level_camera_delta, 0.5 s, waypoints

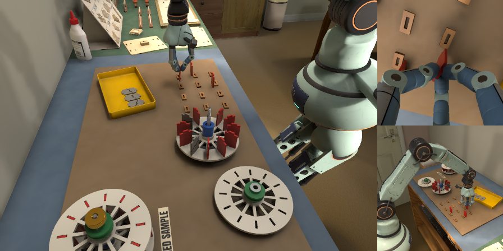R -33 415 772, 1 100 0, -100 1 -2, 1, tips 0 -9 147, 6 5 146, -6 6 146. Base. Camera 487, 0 66 75, 100 0 0

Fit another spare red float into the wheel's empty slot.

R531457407500505500499t500513493i487489490m514489490
